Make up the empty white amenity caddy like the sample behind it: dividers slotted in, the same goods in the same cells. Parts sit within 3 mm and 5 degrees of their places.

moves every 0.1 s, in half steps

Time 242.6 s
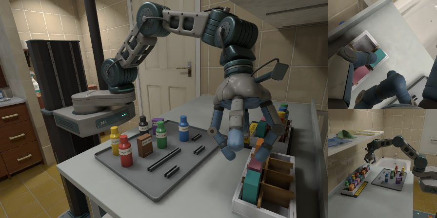C517 R537548326495587452411518542034t500473657i626500636m500526657r524500599e495472405

R479488527492480491500e455452552
R466492547487468487500
R453496567483454485500
R443496583484446486500
R442498593486442492500
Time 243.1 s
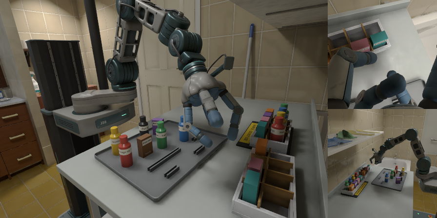C517 R527546342524579444405531504034t500473657i626500636m500526657r524500599e476456423

R447496599487442499500
R448492601490444504500
R451490599496444509500
R456490599501444513500
R456492599504444514500e457492567
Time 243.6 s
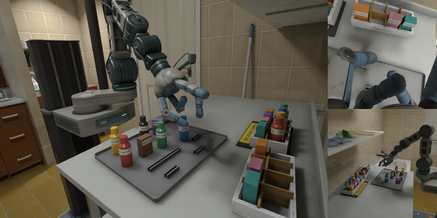C517 R516543369546578458415526454034t500473657i626500636m500526657r524500599e457447442

R455496597504444514500e469498564
R450500597502442515500
R449508591505440516500
R445518589508440516500e484500520
R441528587509440518500e480500503
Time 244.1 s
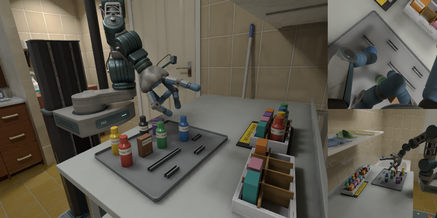C517 R504544395551585486446519418034t500473657i626500636m500526657r524500599e451447456

R433536589509436518500e481504493
R438536574510440515500
R454540555510452512500
R467538542510466508500
R481524522505482504500
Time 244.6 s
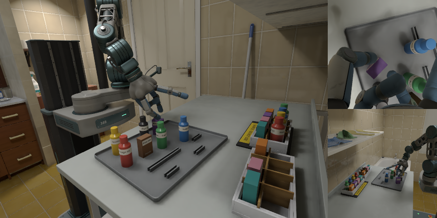C517 R491554412543589513484521404034t500473657i626500636m500526657r524500599e448448453

hold
R497502499501500502500
hold
R499504498
R500518500
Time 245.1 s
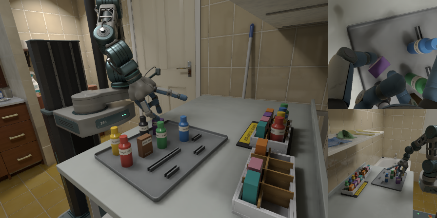C517 R491555412543589513485522403034t500473657i626500636m500526657r524500599e448448452

R500534500
R499534498
R499526498
R500514500
hold
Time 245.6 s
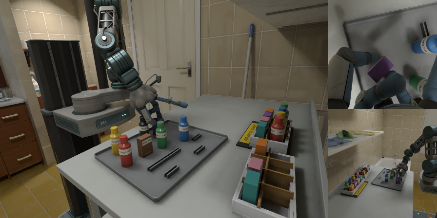C517 R491562412543589514485522404034t500473657i626500636m500526657r524500599e449449446

hold
hold
Rt500504501m500497501
hold
Rt500505500
Rt500504499m500497500
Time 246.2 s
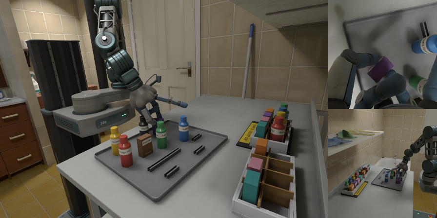C517 R491562412543589513485522404026t500478658i626500636m500524658r524500599e449449446

Rm500497500
Rm500497500
Rm500497500
Rt500501500m500496500
Rt500502500m500496499
Rm500495498
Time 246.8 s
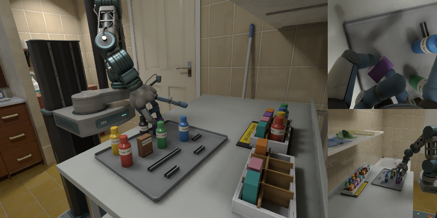C517 R491561412543589513485522404022t500479658i626500636m500520659r524500599e449449446

Rt500504499m500493497
Rt500504498
R500496500t500504497
R500478500
R501454497500504500500e490494537
R510430489501514497500e489492550
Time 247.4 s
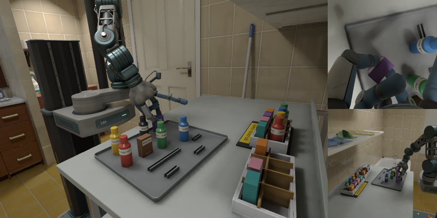C517 R491557412543590513484521404021t500480657i626500636m500520659r524500599e448448450

R521416480504526495500
R529420468505538492500
R535434462505546490500
R539446461504548488500
R541454460501548487500
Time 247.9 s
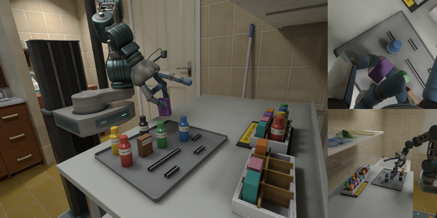C517 R499538404551586499454526415021t500480657i626500636m500520659r524500599e448447461

R542460457501550487500
R542462455500550486500
R546464450499550487500
R551464447499550487500
R559466440498550485500
